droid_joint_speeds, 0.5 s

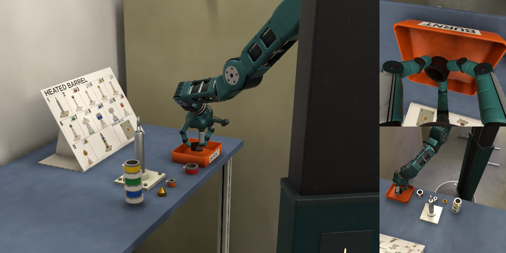R joints -35 36 37 -51 -71 -68, 561 216 47, 24 2 -97, -55 83 -12, 36, tips 0 -31 152, 14 8 148, -27 16 152. Torso joints 840. Base. Camera -1011 436 652, 94 -11 -32, -12 -99 0

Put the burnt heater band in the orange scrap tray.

[0.00, 0.26, -0.69, -0.15, 0.26, 0.38, 0.86, 0.000, 0.000, 0.000, 0.000, -0.002, 0.000, -0.002, -0.002, -0.001, 0.000, 0.000, 0.000, 0.000]
